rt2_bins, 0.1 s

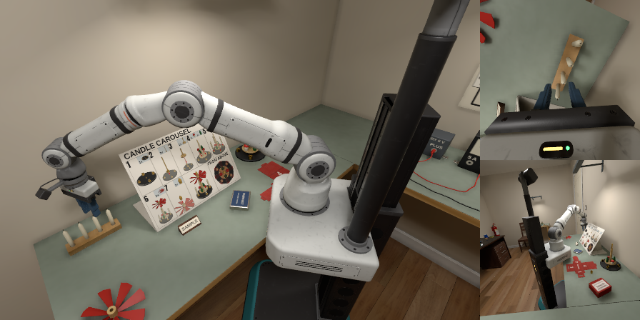R 739 178 125, -1 0 -100, 98 -21 -1, 34. Base. Camera 156 649 725, 15 -80 -58, -98 -18 -1

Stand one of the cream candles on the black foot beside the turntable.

0 129 128 128 128 128 129 176 128 128 128
